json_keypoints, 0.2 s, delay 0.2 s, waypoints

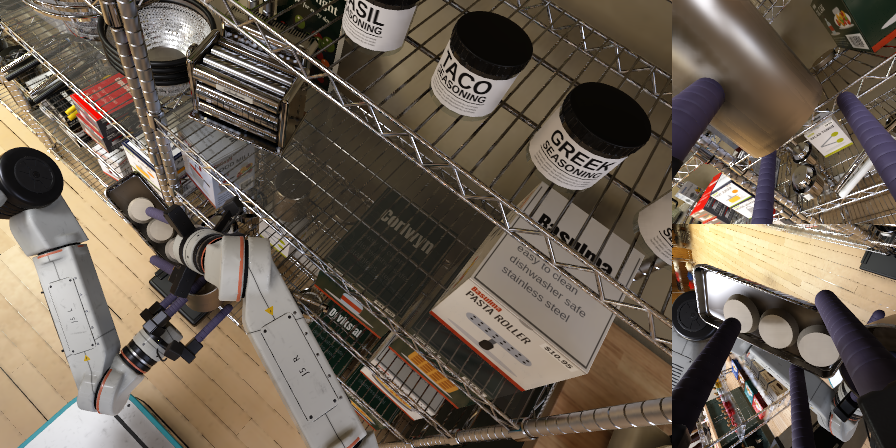R 499 95 224, 0 77 -64, 86 -32 -39, 82. L 504 20 76, 99 0 14, 7 -87 -49, 100. Camera 338 -263 937, 47 19 -86, 63 -76 17
{"right": {"points": [498.7, 2.8, 300.3, 454.6, 111.7, 243.8, 542.6, 79.3, 204.2]}, "left": {"points": [385.0, 20.3, 58.7, 508.0, -32.0, 46.5, 499.6, 72.3, 105.5]}}

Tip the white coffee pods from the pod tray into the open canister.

{"right": {"points": [498.0, -26.7, 277.9, 460.1, 92.5, 252.4, 535.1, 75.9, 211.7]}, "left": {"points": [385.0, 19.6, 59.2, 507.4, -25.2, 51.4, 500.0, 64.2, 102.0]}}
